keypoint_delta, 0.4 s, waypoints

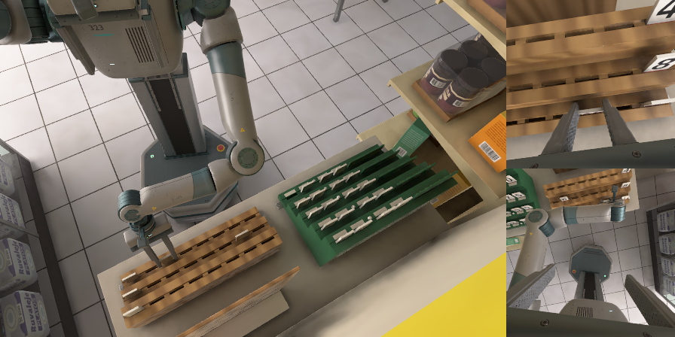R -254 507 477, 0 100 0, -99 0 -14, 128. L -266 1075 186, 20 90 -38, -88 -1 -48, 43. Base. Camera 1150, 1 90 43, 100 -1 0

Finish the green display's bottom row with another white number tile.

R500500500499500500499500500 L506448523508501505491500495 B500500500
